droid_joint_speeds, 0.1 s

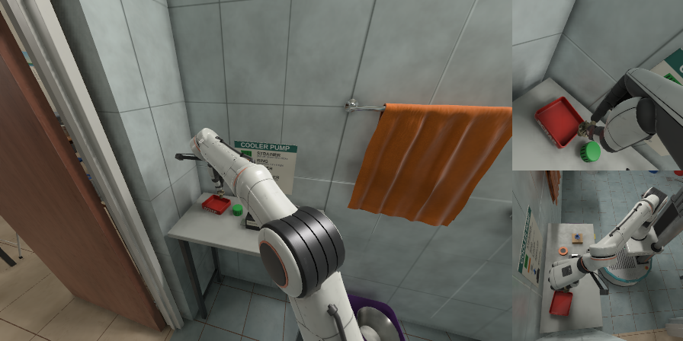R joints -43 29 60 -46 70 25, 659 456 156, 5 0 -100, 99 10 5, 0, tips 21 52 176, 23 80 178, 9 64 89, -14 61 79, -31 59 72. Torso joints 311. Camera 31 175 586, 87 16 -46, 18 -98 0

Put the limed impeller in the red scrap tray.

[-0.08, 0.37, -0.28, -0.01, -0.08, 0.10, 1.00, 0.000, 0.000, 0.000, 0.000, 0.000, 0.000, 0.000, 0.000, 0.000, 0.000, 0.000, 0.000, 0.000, 0.000, 0.000, 0.000]
